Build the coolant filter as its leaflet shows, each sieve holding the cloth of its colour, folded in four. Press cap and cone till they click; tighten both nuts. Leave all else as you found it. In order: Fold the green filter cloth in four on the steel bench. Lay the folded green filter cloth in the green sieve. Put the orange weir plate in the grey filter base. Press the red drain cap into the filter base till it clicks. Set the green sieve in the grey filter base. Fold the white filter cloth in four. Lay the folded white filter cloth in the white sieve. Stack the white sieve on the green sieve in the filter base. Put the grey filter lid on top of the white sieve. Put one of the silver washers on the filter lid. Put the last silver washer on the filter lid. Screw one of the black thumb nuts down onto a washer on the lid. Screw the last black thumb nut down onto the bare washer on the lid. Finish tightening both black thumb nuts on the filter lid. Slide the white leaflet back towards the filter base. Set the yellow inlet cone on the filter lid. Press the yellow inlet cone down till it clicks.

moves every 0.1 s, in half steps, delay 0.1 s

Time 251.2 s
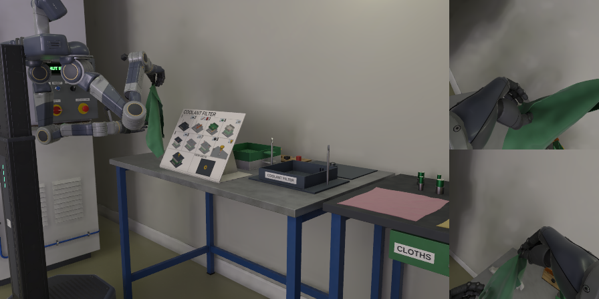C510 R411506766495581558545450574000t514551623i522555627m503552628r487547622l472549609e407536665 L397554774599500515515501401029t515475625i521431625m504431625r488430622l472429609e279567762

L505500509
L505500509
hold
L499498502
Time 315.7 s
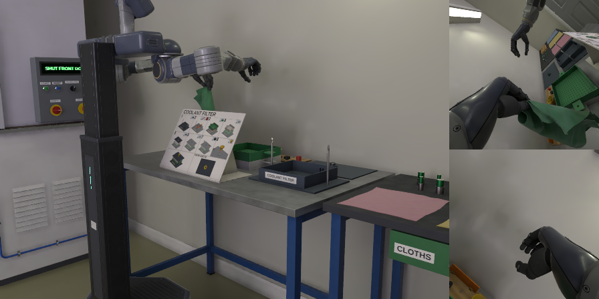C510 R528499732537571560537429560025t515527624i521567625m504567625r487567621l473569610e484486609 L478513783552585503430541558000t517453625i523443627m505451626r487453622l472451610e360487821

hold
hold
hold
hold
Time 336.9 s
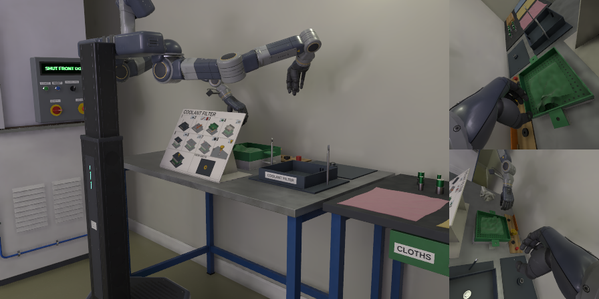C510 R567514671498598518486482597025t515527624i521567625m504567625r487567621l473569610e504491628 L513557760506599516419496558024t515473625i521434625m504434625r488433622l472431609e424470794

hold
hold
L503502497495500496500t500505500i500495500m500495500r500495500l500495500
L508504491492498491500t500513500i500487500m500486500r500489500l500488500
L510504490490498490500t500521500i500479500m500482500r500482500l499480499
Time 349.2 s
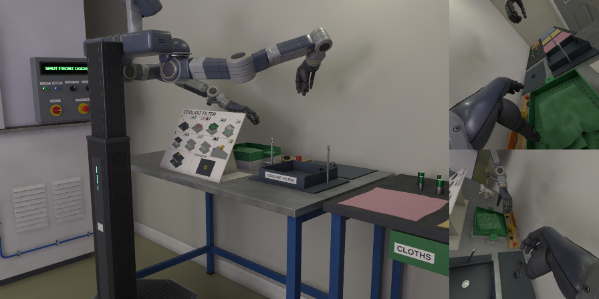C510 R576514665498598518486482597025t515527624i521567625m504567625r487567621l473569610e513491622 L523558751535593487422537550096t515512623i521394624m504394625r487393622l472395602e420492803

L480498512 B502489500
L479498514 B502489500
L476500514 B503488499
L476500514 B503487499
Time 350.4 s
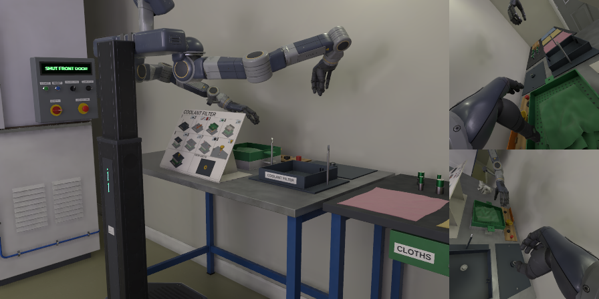C510 R590514656498598518487482597025t515527624i521567625m504567625r487567621l473569610e527491612 L523558751535593487422537550096t515512623i521394624m504394625r487393622l472395602e419492801

L472498516e472512508 B503485500
L470498517e470510509 B503484500
L471498520e468512508 B503484500
L470498517e465512508 B504484500
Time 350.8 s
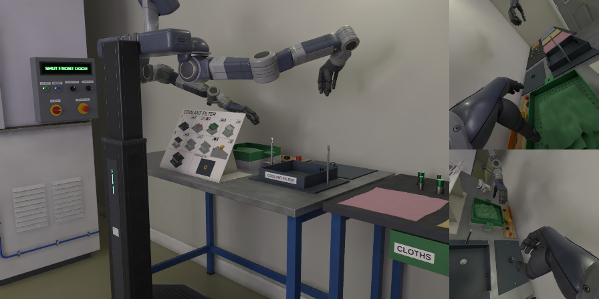C510 R596514651498598518487482598025t515527624i521567625m504567625r487567621l473569610e532491608 L523558751535593487422537551096t515512623i521394624m504394625r487393622l472395602e418494800

L470500517e469512506 B504484500
L469500519e471512504 B503483500
L471498520e465510505 B503483500
L469498519e466512503 B504483500
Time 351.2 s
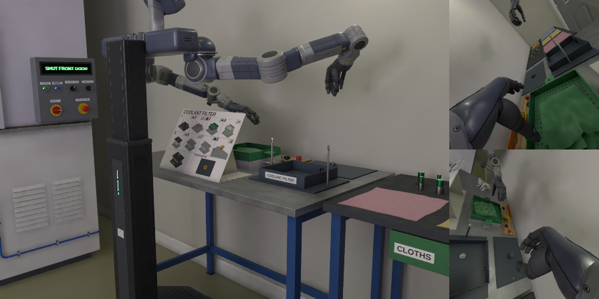C510 R602514647498598518487482598025t515527624i521567625m504567625r487567621l473569610e538491604 L523558751535593487422537551096t515512623i521394624m504394625r487393622l472395602e416496797

L468498517 B504484500
L469500519 B504483500
L469500519 B504483500
L469500519 B503483500
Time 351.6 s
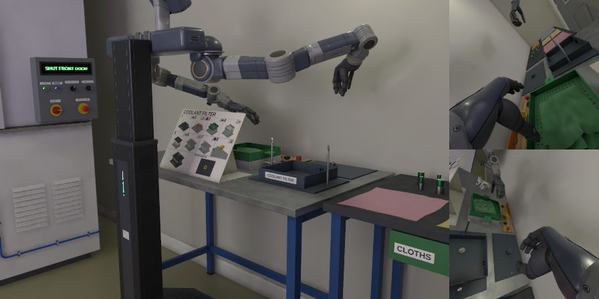C510 R608514643498598518487482597025t515527624i521567625m504567625r487567621l473569610e545491599 L523558751535593487422537551096t515512623i521394624m504394625r487393622l472395602e415498793

L469500519 B503483499
L468498517 B504483499
L469498519 B504483500
L470500522 B504483500
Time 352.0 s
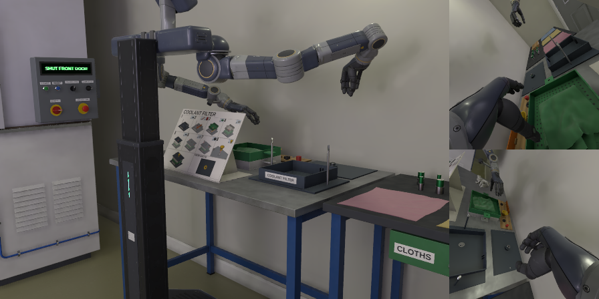C510 R614514638498598518487482598025t515527624i521567625m504567625r487567621l473569610e551491595 L523558750535593487422537551096t515512623i521394624m504394625r487393622l472395602e413500789

L470500522 B504483500
L469498519 B503483500
L471498517 B503483500
L469498516 B504483500
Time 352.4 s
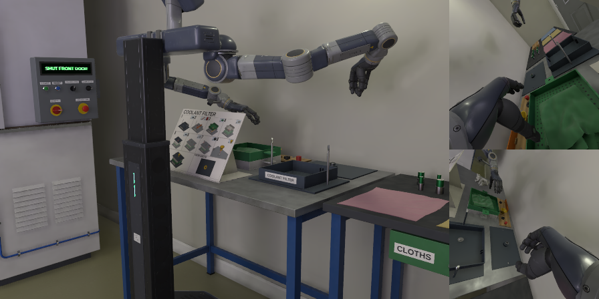C510 R621514634498598517487482598025t515527624i521567625m504567625r487567621l473569610e557491590 L524558750535593487422537551096t515512623i521394624m504394625r487393622l472395602e412501783

L469500519 B504484500
L471500520e469516490 B503484500
L471500520 B503484500
L469498519 B504484500
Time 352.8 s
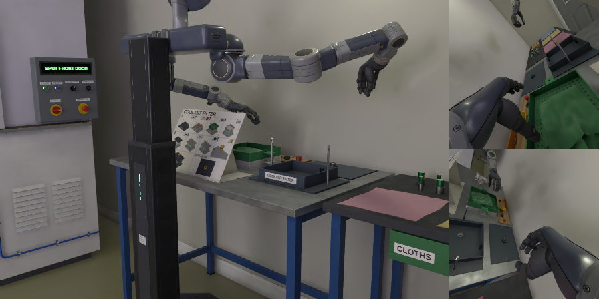C510 R627514630498598518487482598025t515527624i521567625m504567625r487567621l473569610e563491586 L524558750535593487422537551096t515512623i521394624m504394625r487393622l472395602e411504777

L470498517 B504484500
L473500517 B503484500
L473500517 B503485500
L472500516 B503485500
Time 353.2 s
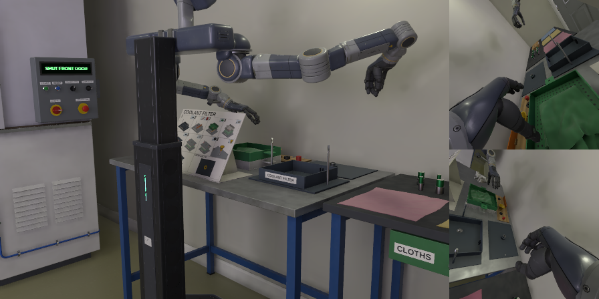C510 R633514625498598518487482598025t515527624i521567625m504567625r487567621l473569610e571491581 L524558750535593487422537551096t515512623i521394624m504394625r487393622l472395602e411505769

L472500516 B503485500
L473500517 B503486500
L473498517 B503486500
L475498518 B503486500
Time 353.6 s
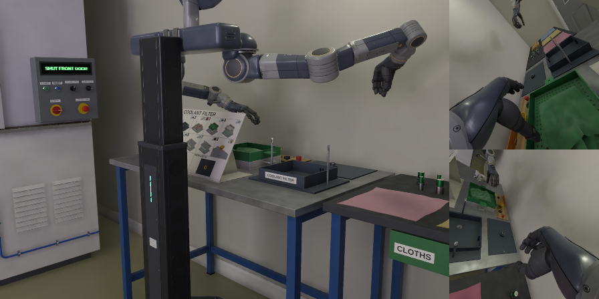C510 R638514622498598518487482598025t515527624i521567625m504567625r487567621l473569610e575491578 L524558750535593487422537551096t515512623i521394624m504394625r487393622l472395602e411506765

L475500515 B503486500
L476500514 B503487500
L477498512 B503488500
L479498514 B503488499
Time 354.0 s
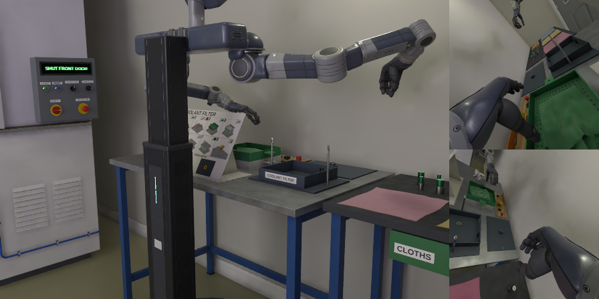C510 R643514618498598518487482598025t515527624i521567625m504567625r487567621l473569610e580491575 L524558750535593487422537551096t515512623i521394624m504394625r487393622l472395602e412506759

L476500514 B502488499
L479500514 B502488500
L478500511 B502489501
L480500512 B503490500
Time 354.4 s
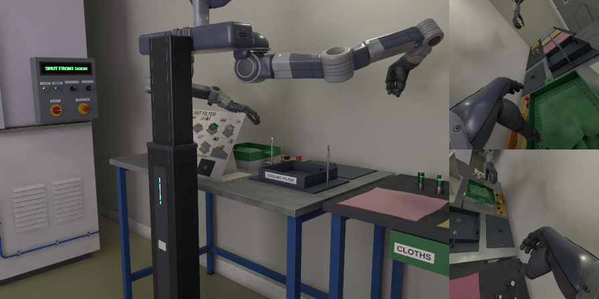C510 R648514615498598518487482598025t515527624i521567625m504567625r487567621l473569610e584491571 L524558750535593487422537551096t515512623i521394624m504394625r487393622l472395602e413507754

L481500510 B502490500
L483500512 B502490500
L482498509 B502491500
L484498507 B502492500
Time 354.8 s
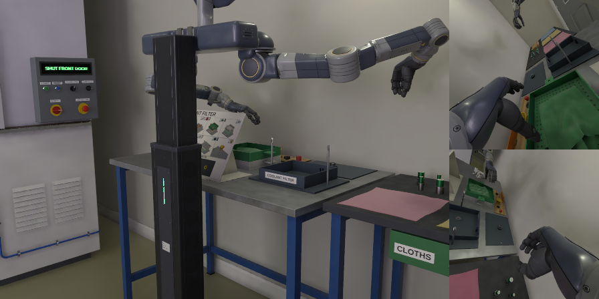C510 R652514612498598518487482598025t515527624i521567625m504567625r487567621l473569610e589491568 L524558750535593487422537551096t515512623i521394624m504394625r487393622l472395602e415507749

L485500509 B502492500
L484500510 B502492500
L485500509 B501493500
L487500507 B501494500
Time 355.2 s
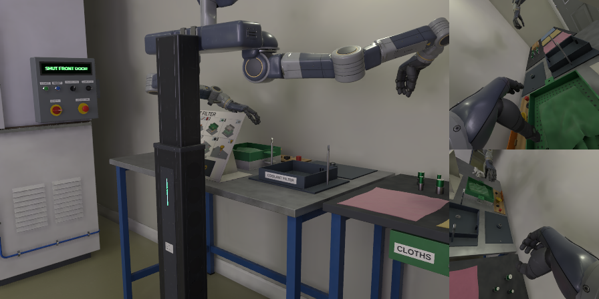C510 R654514610498598518487482598025t515527624i521567625m504567625r487567621l473569610e591491567 L524558750535593487422537551096t515512623i521394624m504394625r487393622l472395602e416507747

L488498506 B501494500
L488498506 B501494500
L489500504 B501495500
L492500504 B501496500
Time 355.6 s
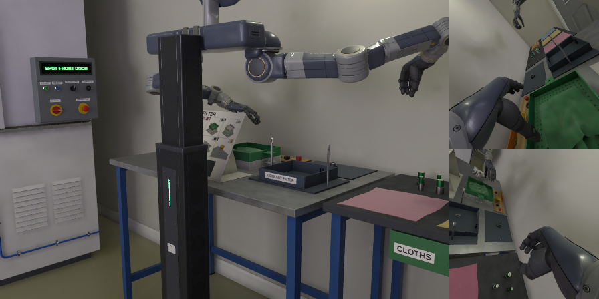C510 R657514608498598518487482598025t515527624i521567625m504567625r487567621l473569610e594491565 L524558749535593487422537551096t515512623i521394624m504394625r487393622l472395602e417507744

L492500504 B501497500
L492498504 B501497500
L493498502 B501497500
L496500502
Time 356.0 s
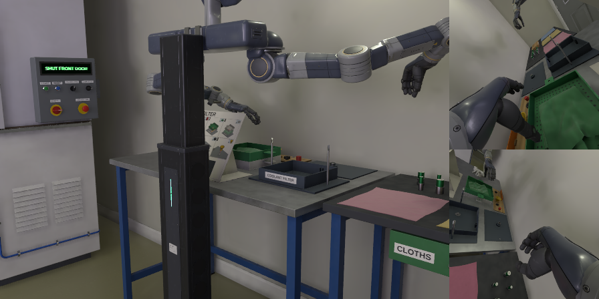C510 R658514608498598518487482598025t515527624i521567625m504567625r487567621l473569610e595491564 L524558749535593487422537551096t515512623i521394624m504394625r487393622l472395602e418507743

L497500500 B500499500
hold
L494498501
hold
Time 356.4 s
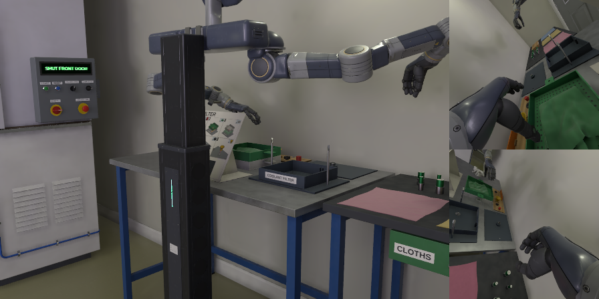C510 R659514607498598518487482598025t515527624i521567625m504567625r487567621l473569610e595491564 L524558749535593487422537551096t515512623i521394624m504394625r487393622l472395602e418507743

hold
L498500499
hold
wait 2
R497494500 L497496500
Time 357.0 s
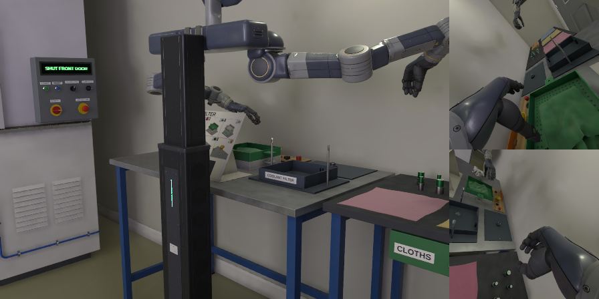C510 R658514607498598518487482598025t515527624i521567625m504567625r487567621l473569610e595491564 L524558749535593487422537551096t515512623i521394624m504394625r487393622l472395602e418507742

R497484500e502486501 L497484500e502486501
R496468499e502470501 L498470499e502470501
R497456497e502458501 L498456499e502458501
R497448497e502452504 L497448497e502452501
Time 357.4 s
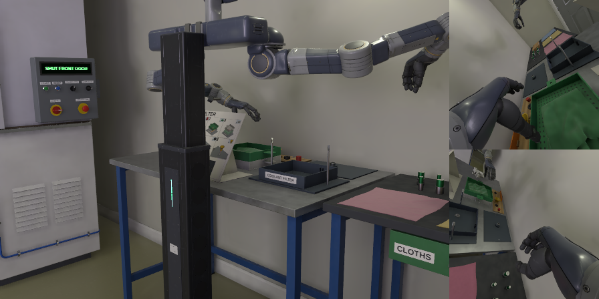C510 R658509608498598518487482598025t515527624i521567625m504567625r487567621l473569610e595488564 L524554749535593487422537551096t515512623i521394624m504394625r487393622l472395602e418503743

R497446500e503450505 L496446499e502452501
R497452500e502454504 L497454500e502456501
R497456500e502458501 L497458500e503458503
R497458500e502460501 L498458499e503458503
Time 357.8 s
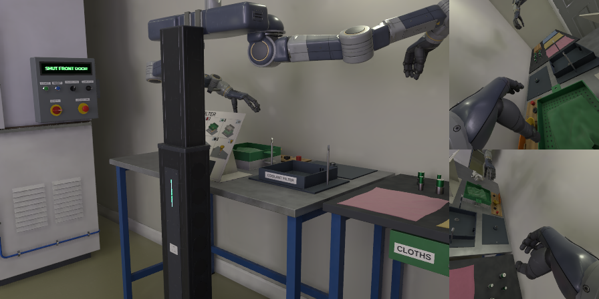C510 R658497607498598518487482598025t515527624i521567625m504567625r487567621l473569610e595475564 L524541749535593487422537551096t515512623i521394624m504394625r487393622l472395602e418490743

R497462500e502462501 L498462499e502462501
R497474497e500468500 L498474499e504470501
hold
hold
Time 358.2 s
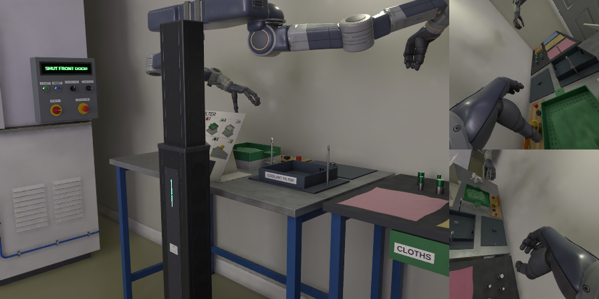C510 R658491607498598517487482598025t515527624i521567625m504567625r487567621l473569610e595469564 L524536749535593487422537551096t515512623i521394624m504394625r487393622l472395602e418485743

hold
hold
hold
R477512528500504500500t500494500i500506500m500506500r500507500l500506500 L501500508499494502500t500495501i500504501m500505500r500505500l500504502
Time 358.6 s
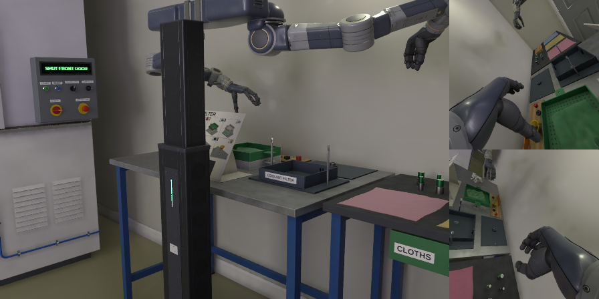C510 R659492607498598517487482598025t515527624i521567625m504567625r487567621l473569610e595469564 L524536749535593487422537551096t515512623i521394624m504394625r487393622l472395602e418484743

R457530556500508500500t500487500i500512500m500513500r500513500l500512500 L503504518500488503500t500488501i500512501m500512500r500512500l500509505
R450536565500510500500e471544466 L505506519499484504500i500512501m500512500r500512500
R451534563500510500500 L505506519499484504500t500487500i500512500m500512500r500512500l500506503
R451536563501510498500 L506506521499486504500t500487500i500511500m500512500r500512500l501509503
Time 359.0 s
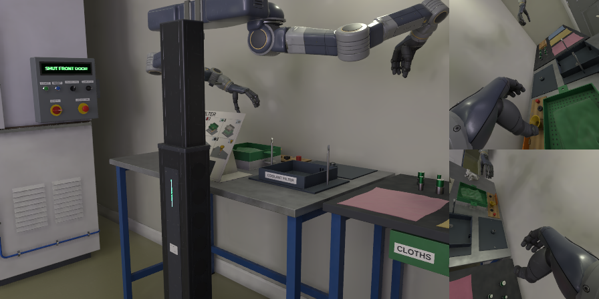C510 R649499621499599517493483598049t515515624i521579625m504579625r487579621l473581610e589478557 L526537754534594490416535542077t515500624i521408626m504407625r488406622l472404607e419483743

R453538565501510498500 L506506521499486504500t500487500i500511500m500512500r500512500l501511503
R453536565502510501500e484534492 L506506521500484503500t500486500i500511500m500512500r500512500l500510502
R454534563502510501500e487526494 L506506521500484503500t500488500i500511500m500512500r500512500l500513500
R451536563500510500500e490524497 L508506519499486504500t500490500i500512500m500512500r500512500l500511500
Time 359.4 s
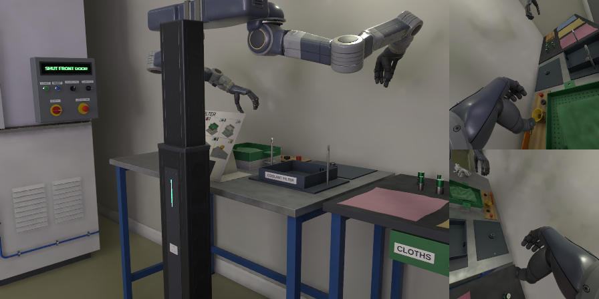C510 R640507635500598517501483598050t515514624i521579625m504580625r487580621l473581610e586485555 L528539759532595493411532532046t515483624i521422626m504422625r488422622l473418610e420481744

R451536563501510498500e493522499 L508504519499486504500t500499500i500501500m500501500r500506500
R454536563501510498500e496522505 L506504521499484504500t501490498i500506499m500503499r500505500l500506500
R454536563500510500500e501518508 L505506519499484504500t500499500i500504500m500503500l500503500
R453536565500510500500e506516512 L506506518500486503500t500497500i500505500m500505500l500503500
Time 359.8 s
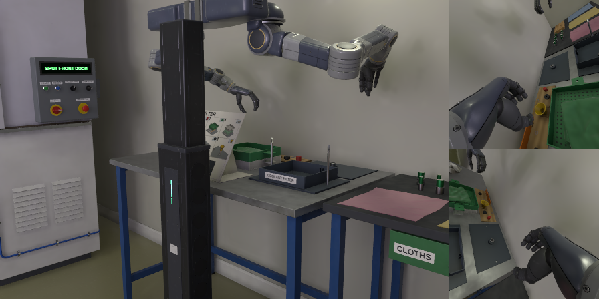C510 R630516650502599517509483598051t515514624i521579625m504580625r487580621l473581610e585490556 L529540763529596495407529521031t516475623i521430625m504428625r488430622l473427609e422479746

R454536563502510501500e509514515 L508506519500486503500t500495500i500504500m500502500
R454534563503510500500e512510517 L506504521499484504500t502476493i500512496m500506498
R454536563501510498500 L508504519499484504500t500497499i500503499m500502499
R452536562500510500500 L508506519499486504500t499506502i500496501m500500501
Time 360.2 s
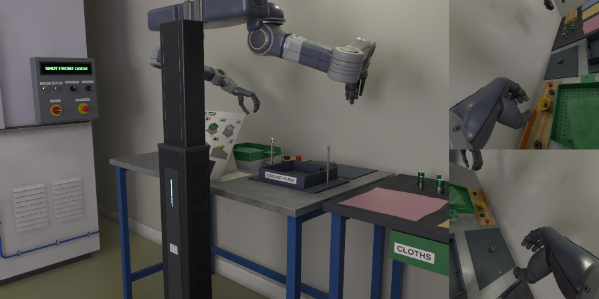C510 R621523662503598517515483597051t515514624i521579625m504580625r487580621l473581610e586492558 L531542768527596498404527511013t516463621i521438624m504433624r488430622l473428609e424476748

R454536563500510500500 L508508519499486504500i500492502
R460538562501508498500 L508514522500482503500t499507502
R465540559501508498500e522518543 L507520523500480503500
R468542559503508500500e519524546 L507524523500480503500
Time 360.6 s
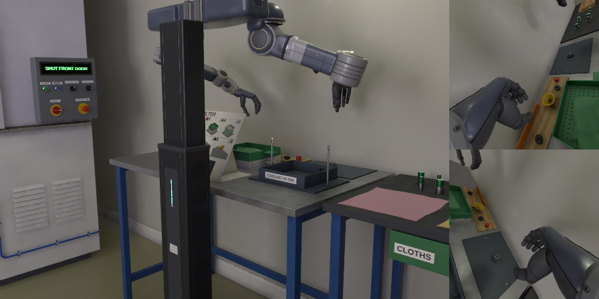C510 R612532677504598517522483596051t515514624i521579625m504580625r487580621l473581610e591495565 L533545773524597500403524499028t515475625i521431625m504431626r488430622l473428609e427473750

R468542559503508500500 L510524523500478503500
R468542559501508498500 L510524523499478502500
R469542557501508498500 L508524525499480502500
R469542557501508498500 L508526525499480504500
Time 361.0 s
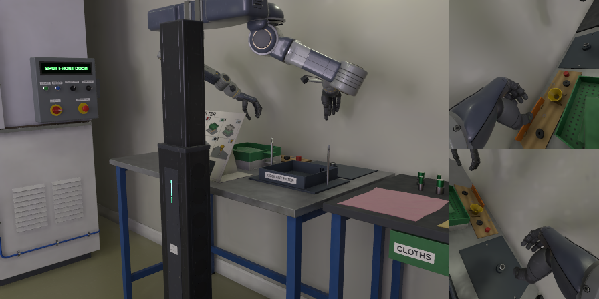C510 R605542690505598517528482594051t515514624i521579625m504580625r487580621l473581610e594502577 L535550778522598503404522483029t515475625i521431625m504431626r488430622l473428609e433470753

R468542559501508498500 L510524523499478504500
R469542560501508498500 L508524522500478503500
R471542559501508498500e490536564 L507524523500478503500
R469542557503506500500e488532562 L510524523500480503500
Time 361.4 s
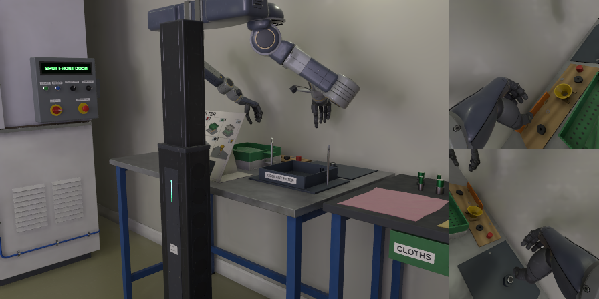C510 R599551704507598518533481592051t515514624i521579625m504580625r487580621l473581610e593512590 L537556784518598505407519467029t515475625i521431625m504431626r488430622l473428609e442466756

R468544559503506500500e482534563 L510524523500480503500
R468544559501508498500e478532565 L510524523500478503500
R469542557501508498500e478526565 L508522525500478503500
R469542557503508500500e477524564 L508524525499478504500e563496502
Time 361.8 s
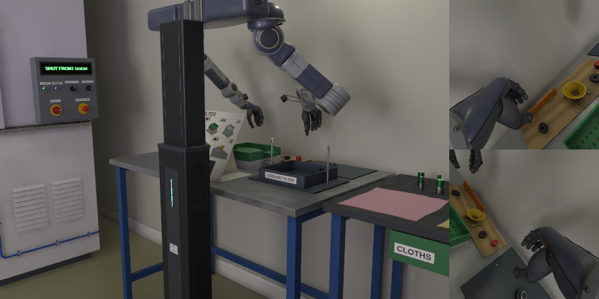C510 R592561718508598518538481590051t515514624i521579625m504580625r487580621l473581610e590519604 L539562790515599507414517452029t515475625i521431625m504431626r488430622l473428609e455461758

R469542557503508500500e475520565 L510526523499480504500e560504499
R469540557501508498500e474514567 L510524523500480503500e552510499
R471538554501508498500e475508562 L509522520500480503500e540518499
R482522532 L504514511500488503500
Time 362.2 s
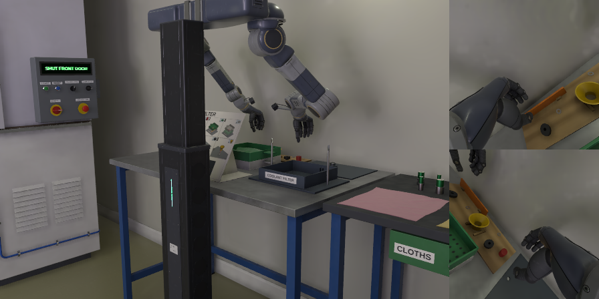C510 R586571731509598518543480588051t515514624i521579625m504580625r487580621l473581610e584523618 L542568796512599509422515439029t515475625i521431625m504431626r488430622l473428609e467461758

R495504509
hold
hold
hold
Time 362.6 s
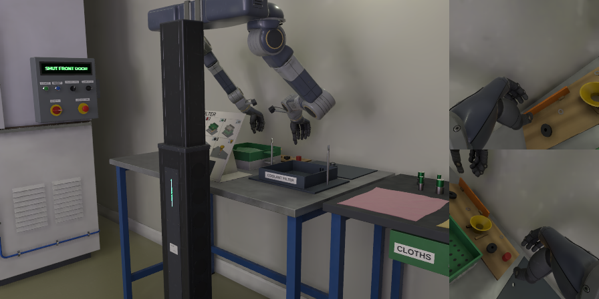C510 R584573734510598518544480587051t515514624i521579625m504580625r487580621l473581610e582524623 L542569797511599509424514437029t515475625i521431625m504431626r488430622l473428609e469463758

hold
R501500498 L501498498
R503500497 L503498497
R504498495
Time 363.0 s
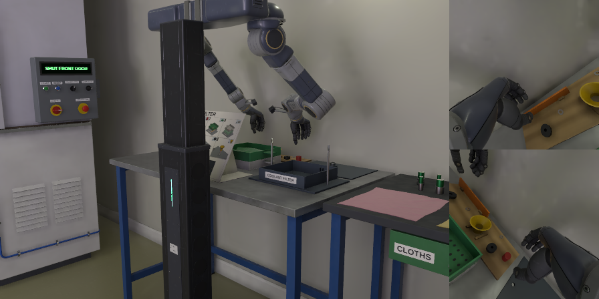C510 R584573734510598518544479587051t515514624i521579625m504580625r487580621l473581610e582524623 L542569797511599509424514437029t515475625i521431625m504431626r488430622l473428609e469463758

hold
L499498494
hold
R500502500t500502500r500497500l500498500 L501502498t500496500i500504500m500505499r500505500l500505500
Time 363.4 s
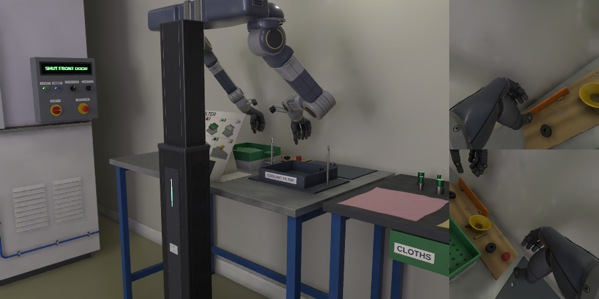C510 R585573734510598518544479587051t515514624i521579625m504580625r487580621l473581610e582524623 L542569797511599509424514437029t515475625i521431625m504431626r488430622l473428609e470463758

R503514513496500502500t501513499i500494500m500497500 L507516503
R505526522491500505500t500502500i500500501m500500501 L514528509500498500500i500504500m500504500
R505530525489500507500t501515498i500492500m500496500 L516534513t501493499m500501500
R505528525491500505500t500496501i500501500m500499500 L516534513t500499500i500500501
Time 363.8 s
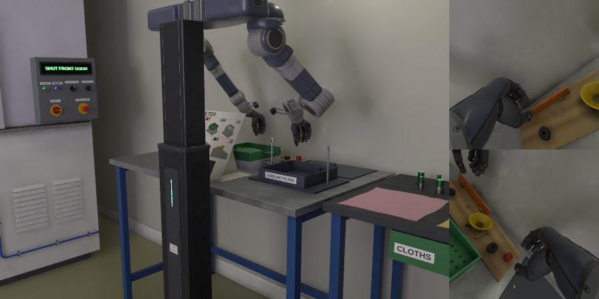C510 R586577737507599513545485588042t515520624i521577626m504578625r487577621l473579610e583522628 L544574799511599509424514436021t515471625i521435625m504436625r488435622l473433609e472466758

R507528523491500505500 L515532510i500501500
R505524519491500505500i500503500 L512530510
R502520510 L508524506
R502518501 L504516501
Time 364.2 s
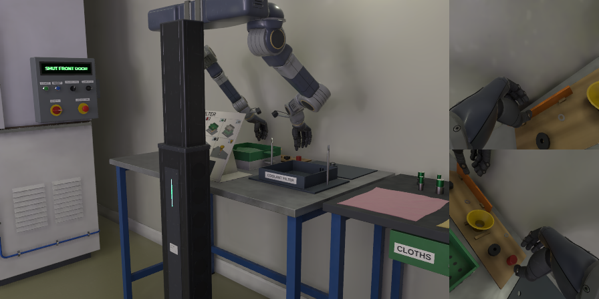C510 R587583742503600506545493589044t515518625i521577625m504577625r487577621l473579610e581518637 L547581802510599509424514436019t515470624i521436625m504436625r488435622l473433609e475475757

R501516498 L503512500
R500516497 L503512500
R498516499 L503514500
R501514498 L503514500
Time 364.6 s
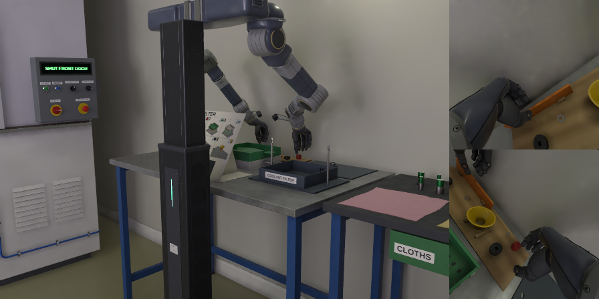C510 R587588743503600506545493589044t515518625i521577625m504577625r487577621l473579610e579519639 L548585803510599509424514436019t515470624i521436625m504436625r488435622l473433609e476481756

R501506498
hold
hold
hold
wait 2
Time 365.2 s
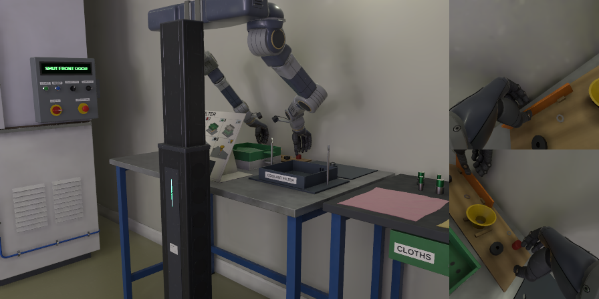C510 R587589743503600506545493589044t515518625i521577625m504577625r487577621l473579610e579519640 L549586803511599509424514436019t515470624i521436625m504436625r488435622l473433609e477482756

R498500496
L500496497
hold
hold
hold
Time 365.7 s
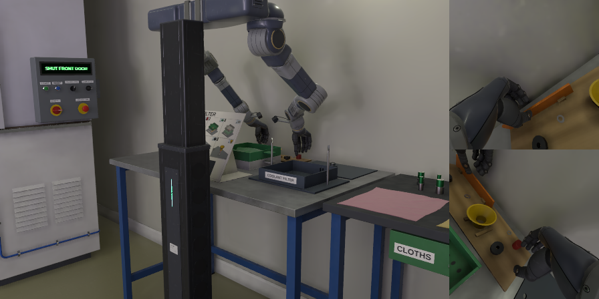C510 R587589743503600506545493589044t515518625i521577625m504577625r487577621l473579610e579519639 L549586803511599509424514436019t515470624i521436625m504436625r488435622l473433609e477482756

R501496511503508497500t500502500r500498500l500497500 L500506497
R504496527505518497500t500509499i500496500m500498500 L500512497
R504496534505520497500t500502500i500497500m500497500r500498500l500498500 L500514497
R503498531505520497500t500509499i500495500 L500514497
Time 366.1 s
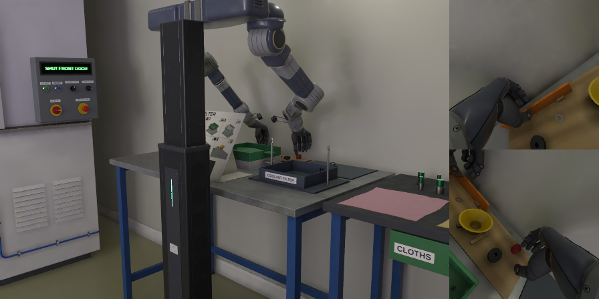C510 R588589747505600508553490584039t515522624i521575625m504576625r487575621l472577610e577519643 L549588803511599509425514436019t515470624i521436625m504436625r488435622l473433609e477484755

R501500521504512498500t500497500i499500500 L500514497
R501502511i500501500 L500514497
R502506507 L501514496
R502506504501500498500 L501512496
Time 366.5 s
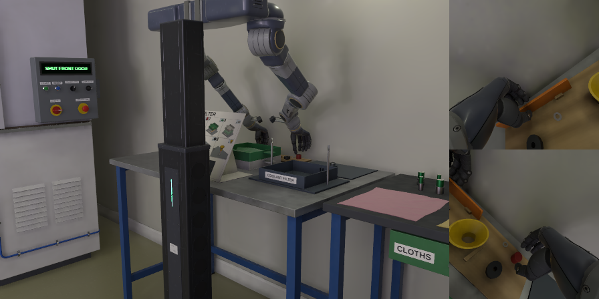C510 R588589752507599510558488580038t515521624i521574625m504574625r487575621l472577610e572517650 L549592803511599509424514436019t515470624i521436625m504436625r488435622l473433609e477488754

L498508496
R498498499
hold
hold
